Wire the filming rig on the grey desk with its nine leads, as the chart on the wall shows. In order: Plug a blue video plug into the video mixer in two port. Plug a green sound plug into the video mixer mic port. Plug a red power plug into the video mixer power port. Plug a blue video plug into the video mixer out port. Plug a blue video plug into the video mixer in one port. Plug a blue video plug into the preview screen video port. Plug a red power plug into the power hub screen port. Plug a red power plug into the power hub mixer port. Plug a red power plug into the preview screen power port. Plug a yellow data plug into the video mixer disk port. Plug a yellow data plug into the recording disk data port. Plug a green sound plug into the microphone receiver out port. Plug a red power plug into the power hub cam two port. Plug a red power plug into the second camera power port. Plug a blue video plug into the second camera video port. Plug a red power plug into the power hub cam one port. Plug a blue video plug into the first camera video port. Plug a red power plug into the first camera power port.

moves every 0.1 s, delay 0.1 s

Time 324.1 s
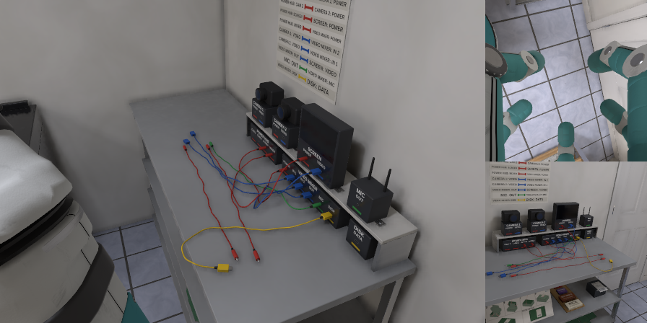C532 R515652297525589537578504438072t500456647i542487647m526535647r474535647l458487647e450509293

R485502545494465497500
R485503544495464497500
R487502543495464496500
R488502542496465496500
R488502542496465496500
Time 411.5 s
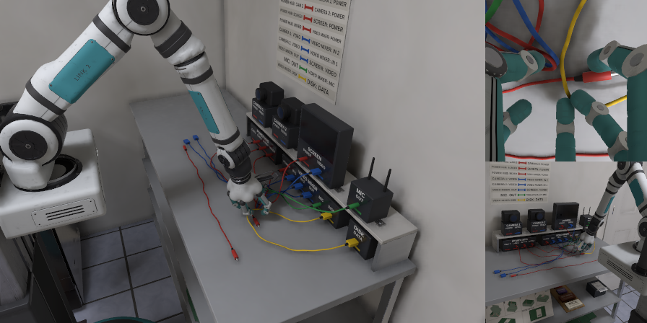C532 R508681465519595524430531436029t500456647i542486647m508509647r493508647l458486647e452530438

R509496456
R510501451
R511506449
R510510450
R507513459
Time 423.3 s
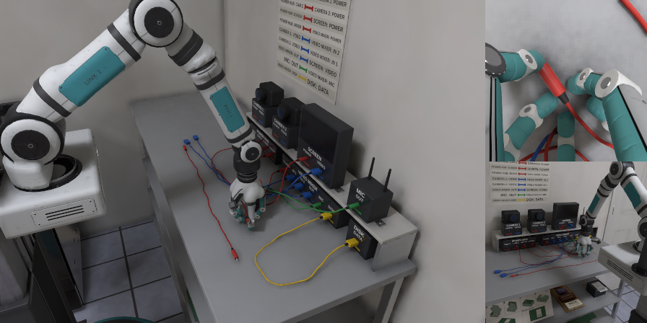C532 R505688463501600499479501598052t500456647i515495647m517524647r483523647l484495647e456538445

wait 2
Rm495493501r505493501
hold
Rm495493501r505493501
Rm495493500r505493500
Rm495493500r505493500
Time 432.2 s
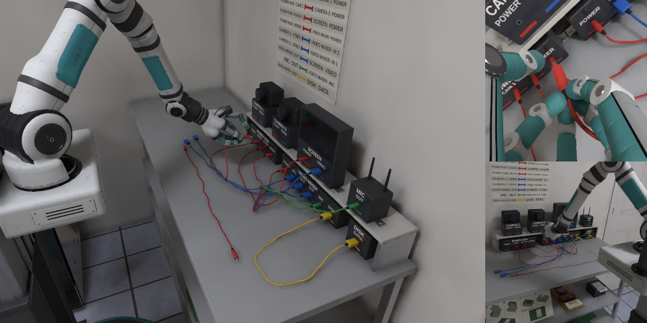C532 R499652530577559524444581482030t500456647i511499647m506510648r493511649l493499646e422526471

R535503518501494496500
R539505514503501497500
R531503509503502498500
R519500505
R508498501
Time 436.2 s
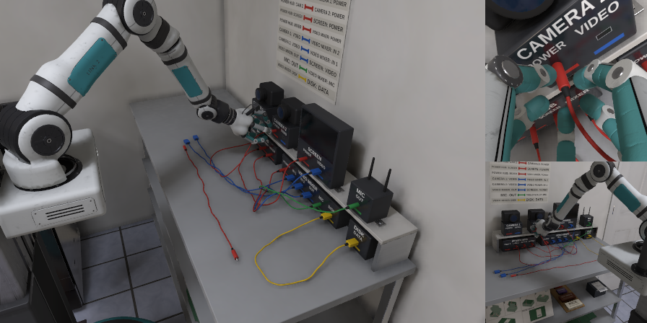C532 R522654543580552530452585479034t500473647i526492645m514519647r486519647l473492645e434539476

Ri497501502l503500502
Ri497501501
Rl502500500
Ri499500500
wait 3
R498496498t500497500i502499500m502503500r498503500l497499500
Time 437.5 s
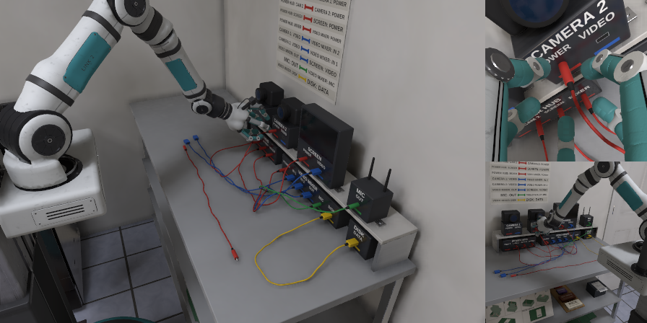C532 R517647541580552530452585479059t500462647i535489647m522530647r478530647l465489646e431534473

R473479490511510504500i505498500
R475490494520519508500
R475497498524524509500
R474498501525525508500
R474499504525524508500
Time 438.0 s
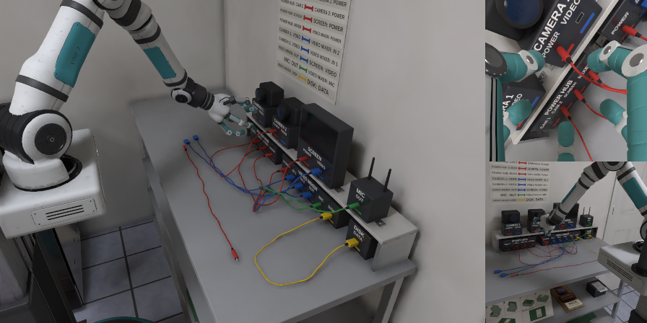C532 R503639537581554522442579520072t500456647i542486647m526535647r474535647l458486647e421525469

R474501506526524508500
R474503509526524507500
R474504512525524507500
R474506515524524507500
R475506517524525507500
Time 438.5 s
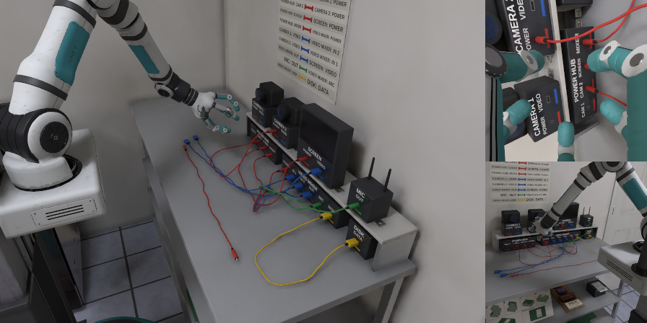C532 R488641542580558512455546577072t500456647i542486647m526535647r474535647l458486647e413525474

R475508518525525506500
R475508520524525506500
R476509522524526506500
R477510523524526506500
R478511523523526506500
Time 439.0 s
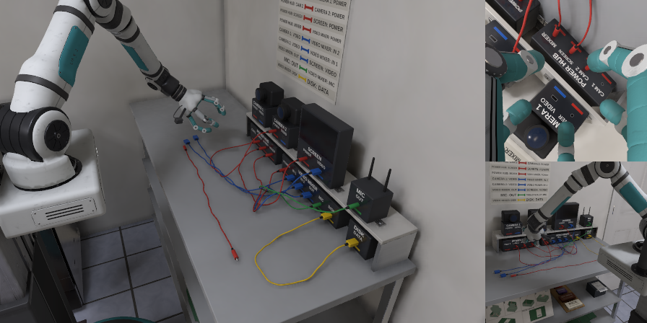C532 R474647553575566502498500600072t500456647i542486647m526535647r474535647l458486647e408531482

R479510524523526505500
R480510525522527505500
R481510525522527506500
R482511525522527506500
R483510524521528506500
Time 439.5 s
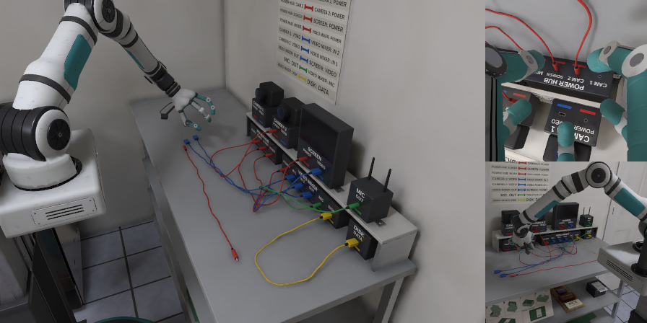C532 R462653567566575495549463579072t500456647i542486647m526535647r474535647l458486647e405541491

R485510524520528507500
R487510524520528507500
R488510523519529507500
R489509522518529508500
R491509521518530508500
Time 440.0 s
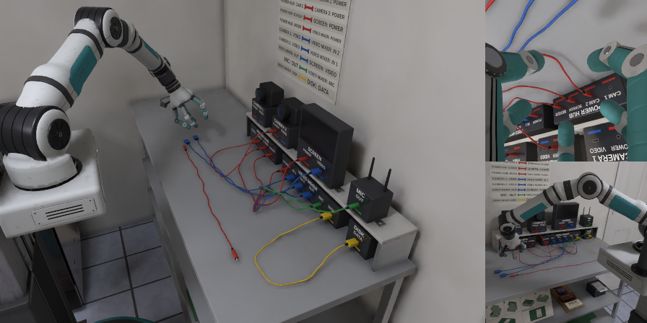C532 R454660580550586492585453523072t500456647i542486647m526535647r474535647l458486647e405553498

R493509519517530508500
R494510518515530509500
R496509516514531510500
R498509514513531510500
R499509512512531511500
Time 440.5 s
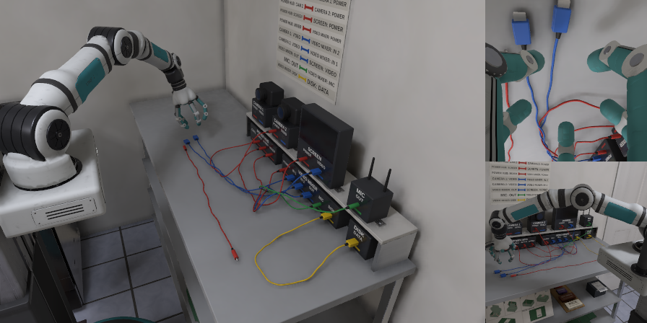C532 R449666591529595494586471459072t500456647i542486647m526535647r474535647l458486647e409566502

R501510509511532512500
R503510506510532512500
R504510503508532512500
R505510500506530512500
R503511499503519508500
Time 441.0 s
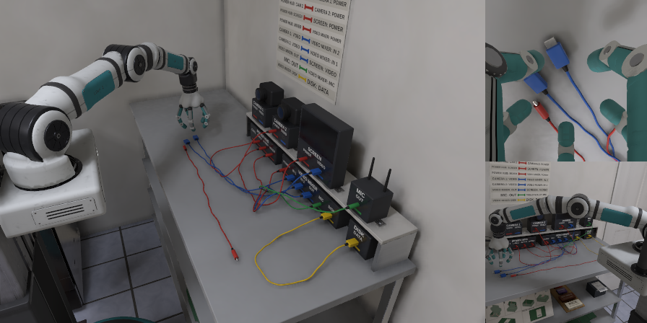C532 R450673596504600500548498412072t500456647i542486647m526535647r474535647l458486647e416579503

R500511499
R499507498
hold
hold
hold
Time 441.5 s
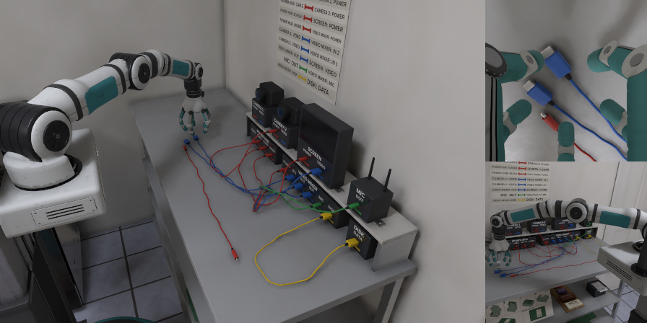C532 R450677596499600501539501408072t500456647i542486647m526535647r474535647l458486647e419585503

Ri489504500m493491500r506491500l511504500
Ri492503502l508503502
Ri492503502m493490500r507491500l508503502
Ri491503501r505494500l509503502
Ri489504499r503496500l511503500
Ri488504498l512504498
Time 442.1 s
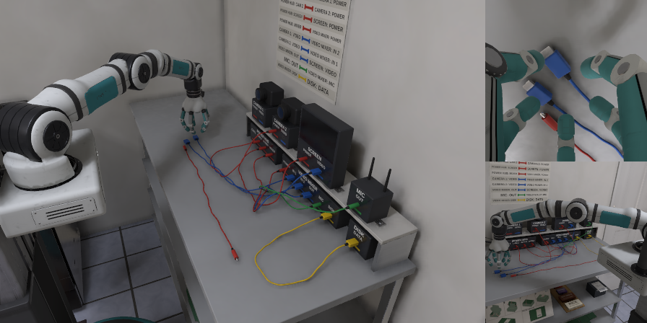C532 R451677596500600501539501408055t500456647i532490649m518525647r482525647l468490649e419584503

Rm499499500l509503498
hold
hold
R499507496
R499515495
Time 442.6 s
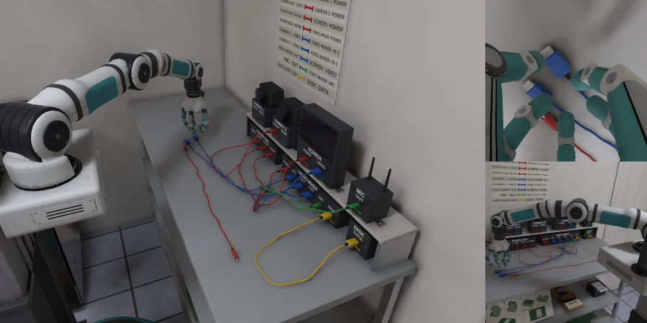C532 R451677596500600501539501408052t500456647i520494647m517523647r483523647l480494647e419584503

R499518494
R499517494501499500500
R500513495
R500508497
R499506500
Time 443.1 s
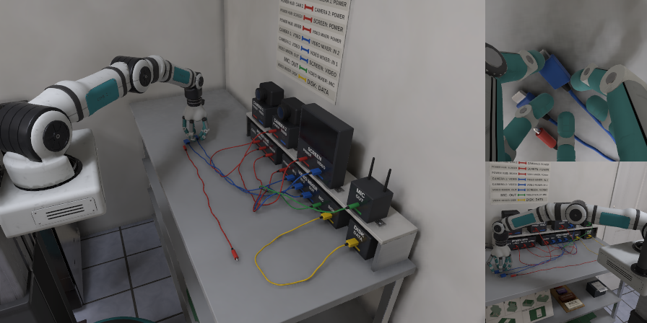C532 R451686594499600501540501408052t500456647i520494647m517523647r483523647l480494647e419587503

R497505501
R498502500
R499501498
hold
hold
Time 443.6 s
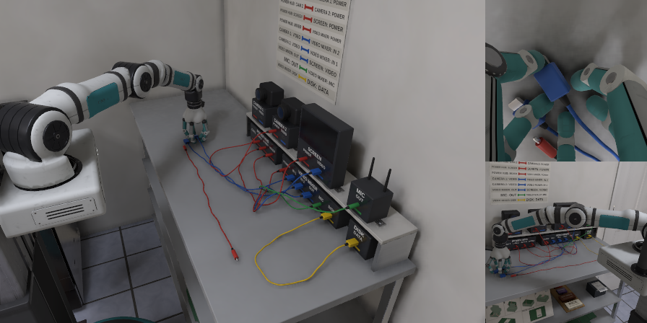C532 R450689595499600502540502408052t500456647i520494647m517523647r483523647l480494647e419591503

hold
hold
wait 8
Rm495493501r505493501
hold
Rm495493501r505493501
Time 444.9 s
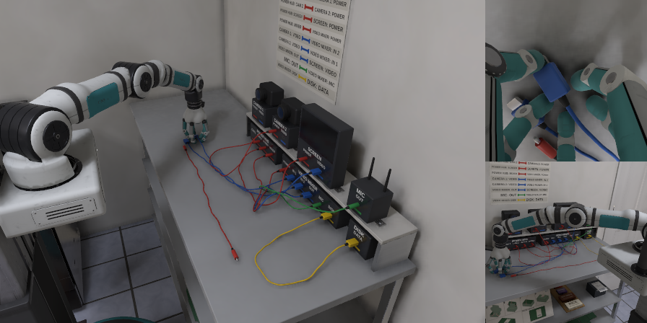C532 R450689595499600502540502408050t500455647i520494647m516522647r484522647l480494647e419591503

Rm495493500r505493500
Rm495493500r505493500
Rm495493500r505493500
Rm495493499r505493499
Rm495493499r505493499
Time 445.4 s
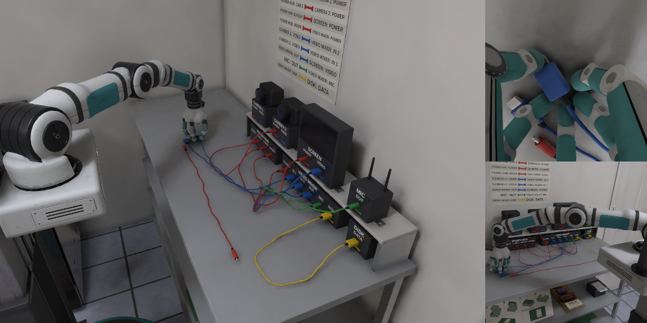C532 R450688595500600502540502408033t500455647i520494647m508511649r492512648l480494647e419591503

Rm494491497r506492497
Rm492491495r508491495
Rm495497497r504497497
R499499498m498502499r502502499
Rm499504500r502504500
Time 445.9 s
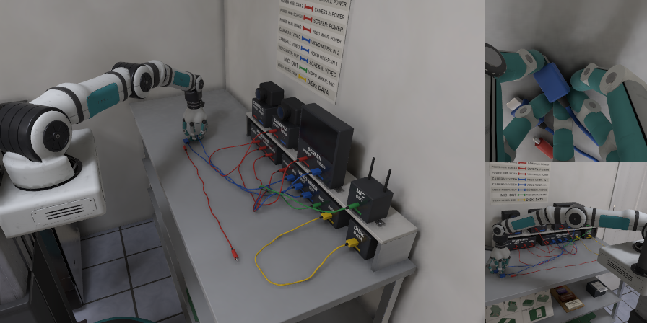C532 R450689595499600502540502408022t500456647i520494647m506502647r494502647l480494647e419591503

hold
R499499498501500500500
R499499497505500502500m498501499r502501499
R500499496510500504500
R500499496514500505500
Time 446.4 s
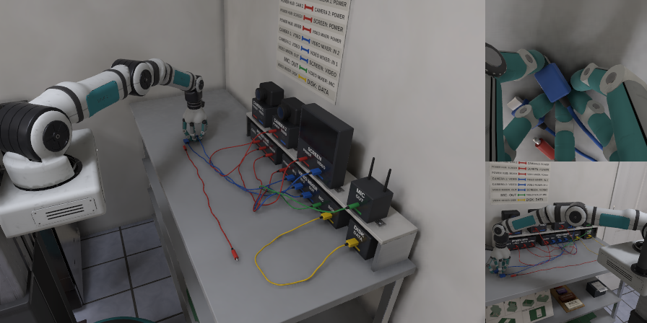C532 R450689595498600505540505408025t500456647i520494647m507506647r494506647l480494647e420587503

R500499496516500506500m497502500r502501500
R500499496517500507500m497503500r502502500
R500499496517500507500
R500500496517500507500
R500500496517500507500m499501501r501501501
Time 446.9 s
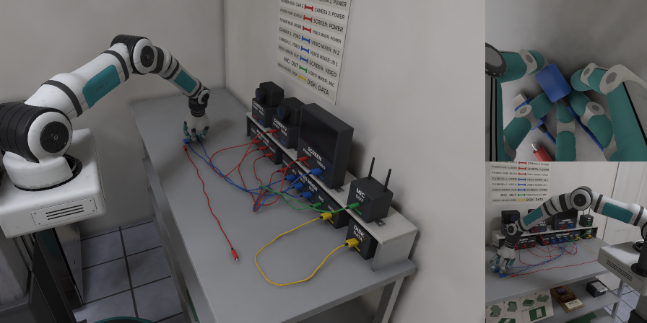C532 R450689594486593533537536414025t500456647i520494647m505507646r495506646l480494647e425570498

R500501496517500507500m499500500r501500500
R501502496517500507500m499500500r501500500
R501501498515500505500
R500500499509500503500r502502501
Rm499503501r503503501
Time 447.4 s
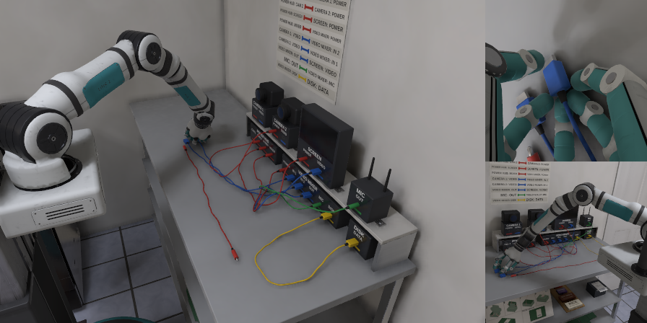C532 R451689594475577559530564429024t500456647i520494647m505505646r494505646l480494647e431568494

Rm499502501
R499499500r502503500
Rm498503501r502504500
Rr502503500
Rm498503500
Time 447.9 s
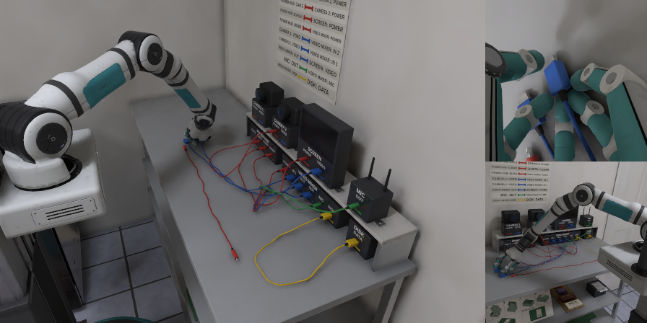C532 R451689594474575561529566431024t500456647i520494647m506505647r494505646l480494647e432568494

Rm497504500r502503501
Ri492503500m498503500r502502501l508503500
Rm498502500r501501500
Ri491503499r502502500l509503499
Ri490502498m499502501r502503500l510503497
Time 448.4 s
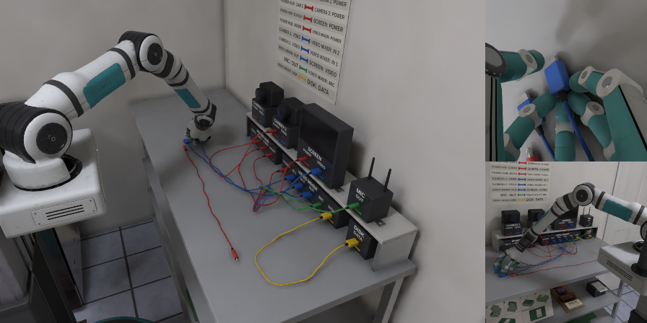C532 R451689594474575561529566431024t500456647i517495648m505506646r495505647l484495648e432568494

Ri489501497r503504500l512503496
Ri487500496m499503502r503504501
Rm498503502r503504501
hold
hold
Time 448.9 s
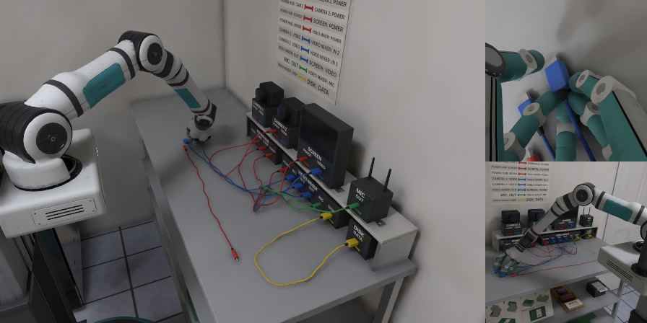C532 R451688594474575561529566431025t500456647i516496650m505506647r495507647l485496650e432568494

hold
R498499500m500500499r501500500
R498497499
R499494498501501500500r501499499
R500489498501503500500m499500499
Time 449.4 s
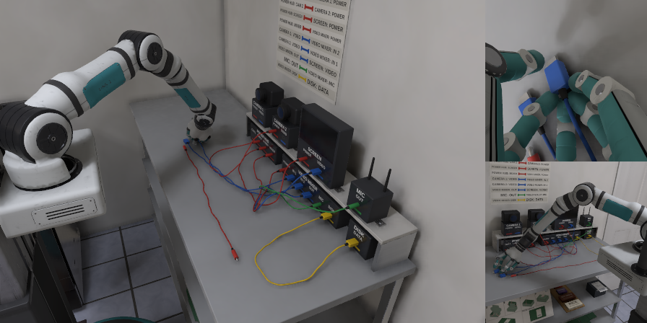C532 R451688594474575561529566431025t500456647i516496651m505507647r495507647l485496650e432567494

R500481495501506500500
R500475493501509501500
R501472490501512501500r500499500
R502474488500514500500
R501484491500509500500r501499500
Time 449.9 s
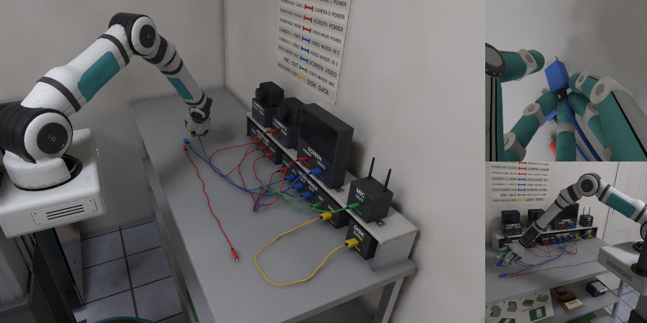C532 R452677590484574566517567428025t500456647i516496651m505507647r495507647l485496650e429556490

hold
Rm499498499
Rm499499500
R499498499
hold
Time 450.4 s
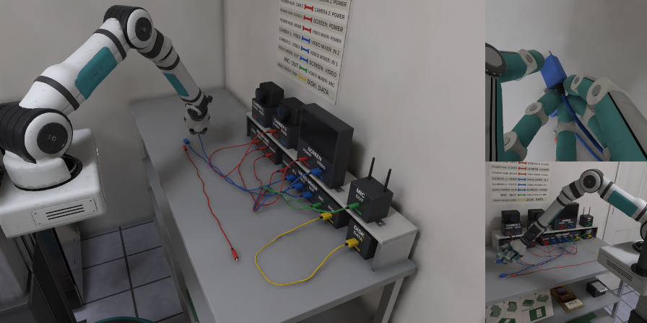C532 R453675589488574566513567427026t500456647i511494649m506507647r495508648l488496649e428551489

hold
B500498500
Rm498499499 B501488500
Ri493503497 B502473499
Rl509501496 B503464499
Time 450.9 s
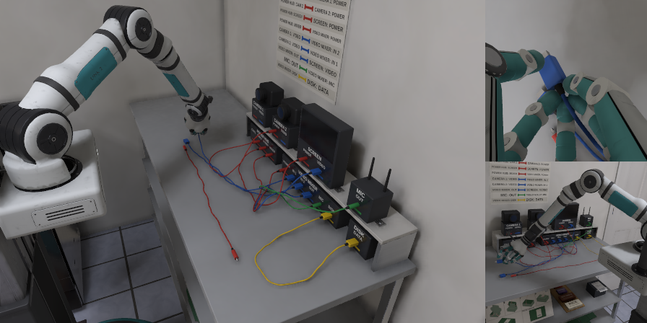C532 R454675587488574566513567427027t500456647i511494649m507507648r494508648l488496649e429551487

Ri493503496 B502466499
B501478499
hold
hold
hold
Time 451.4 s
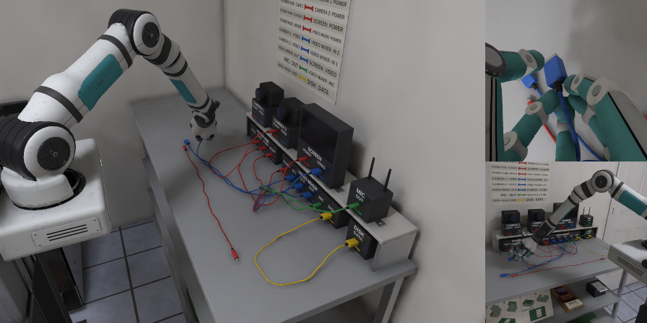C532 R460674575488574566513567427027t500456647i512495649m507507648r494508648l488495649e435551475

hold
hold
hold
hold
hold
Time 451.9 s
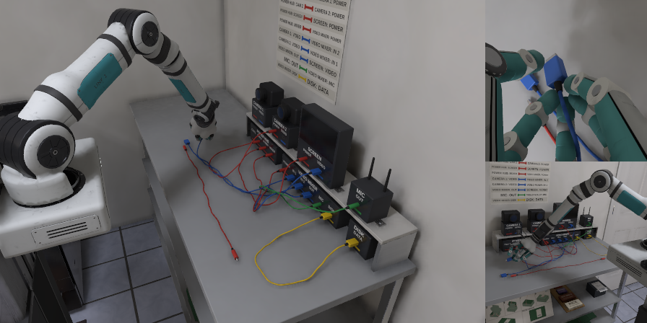C532 R460674575488574566513567427027t500456647i512495649m507507648r494508648l488495649e435551475

Ri492504495l508503495
Ri490506493l511505493
hold
Ri490504494l511503494
hold
